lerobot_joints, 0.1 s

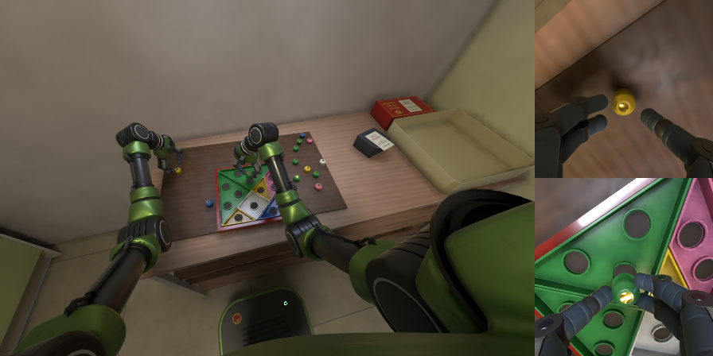R joints -11 26 100 29 -96 141, 606 -66 82, 0 -1 -100, -48 -88 0, 20, tips 0 -19 145, 12 18 147, -12 19 146. L joints 6 41 69 29 -81 136, 745 242 60, 0 0 -100, 76 -65 0, 33, tips 0 26 145, 12 -24 146, -12 -24 146. Torso joints 517. Base. Camera 107 -18 714, 58 -15 -80, -25 -97 0
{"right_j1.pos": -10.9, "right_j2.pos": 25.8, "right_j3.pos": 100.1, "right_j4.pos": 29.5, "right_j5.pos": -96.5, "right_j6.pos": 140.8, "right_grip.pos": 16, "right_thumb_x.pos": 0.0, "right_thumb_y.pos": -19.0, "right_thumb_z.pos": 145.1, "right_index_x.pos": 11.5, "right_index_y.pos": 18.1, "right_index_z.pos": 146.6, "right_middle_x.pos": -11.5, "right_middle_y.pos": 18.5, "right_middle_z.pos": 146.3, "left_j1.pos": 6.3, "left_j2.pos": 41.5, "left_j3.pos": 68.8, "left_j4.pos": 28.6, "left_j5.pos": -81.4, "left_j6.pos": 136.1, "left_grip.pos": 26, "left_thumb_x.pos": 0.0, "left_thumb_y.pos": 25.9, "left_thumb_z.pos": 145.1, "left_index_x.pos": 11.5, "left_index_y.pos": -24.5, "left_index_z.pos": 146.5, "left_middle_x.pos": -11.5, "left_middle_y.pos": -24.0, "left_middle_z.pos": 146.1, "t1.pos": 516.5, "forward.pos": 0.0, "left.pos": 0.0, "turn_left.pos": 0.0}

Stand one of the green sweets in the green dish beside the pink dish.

{"right_j1.pos": -10.8, "right_j2.pos": 24.4, "right_j3.pos": 98.8, "right_j4.pos": 29.4, "right_j5.pos": -94.2, "right_j6.pos": 139.5, "right_grip.pos": 4, "right_thumb_x.pos": 0.0, "right_thumb_y.pos": -10.7, "right_thumb_z.pos": 142.4, "right_index_x.pos": 11.5, "right_index_y.pos": 10.4, "right_index_z.pos": 143.8, "right_middle_x.pos": -11.5, "right_middle_y.pos": 12.7, "right_middle_z.pos": 144.5, "left_j1.pos": 6.2, "left_j2.pos": 40.7, "left_j3.pos": 66.9, "left_j4.pos": 28.7, "left_j5.pos": -78.9, "left_j6.pos": 134.9, "left_grip.pos": 26, "left_thumb_x.pos": 0.0, "left_thumb_y.pos": 26.0, "left_thumb_z.pos": 145.0, "left_index_x.pos": 11.5, "left_index_y.pos": -24.8, "left_index_z.pos": 146.4, "left_middle_x.pos": -11.5, "left_middle_y.pos": -24.1, "left_middle_z.pos": 146.1, "t1.pos": 516.5, "forward.pos": 0.0, "left.pos": 0.0, "turn_left.pos": 0.0}
